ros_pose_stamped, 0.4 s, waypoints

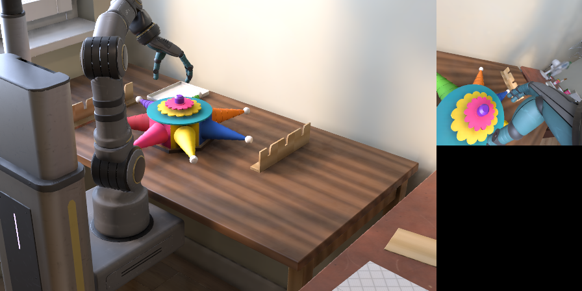R 358 115 188, 2 0 -100, 50 -86 1, 73, tips 12 -4 104, 20 82 105, 6 81 105. Base. Camera -812 -1034 844, 68 57 -46, 65 -76 1
pose: {position: {x: 0.3580, y: 0.1148, z: 0.1876}, orientation: {x: 0.965, y: 0.262, z: 0.009, w: 0.005}}
gripper: {position: 0.0730}
thumb: {thumb_x: 0.0123, thumb_y: -0.0039, thumb_z: 0.1043}
index: {index_x: 0.0200, index_y: 0.0821, index_z: 0.1053}
middle: {middle_x: 0.0055, middle_y: 0.0813, middle_z: 0.1055}
base: {forward: 0.0000, left: 0.0000, turn_left: 0.000}

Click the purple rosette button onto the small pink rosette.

pose: {position: {x: 0.3151, y: 0.1141, z: 0.2158}, orientation: {x: 0.966, y: 0.257, z: 0.009, w: 0.006}}
gripper: {position: 0.0806}
thumb: {thumb_x: 0.0125, thumb_y: -0.0107, thumb_z: 0.1035}
index: {index_x: 0.0200, index_y: 0.0892, index_z: 0.1049}
middle: {middle_x: 0.0053, middle_y: 0.0902, middle_z: 0.1054}
base: {forward: 0.0000, left: -0.0002, turn_left: 0.000}
